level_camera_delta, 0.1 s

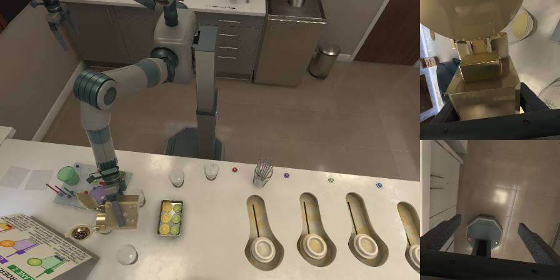R -739 805 1171, 0 100 0, 9 0 100, 128. L -355 1049 295, 19 72 -67, -18 70 70, 86. Base. Camera 1202, 1 83 55, 100 -1 0

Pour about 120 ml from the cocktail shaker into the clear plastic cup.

R500500500500500500500 L499499500500500499490 B500500500
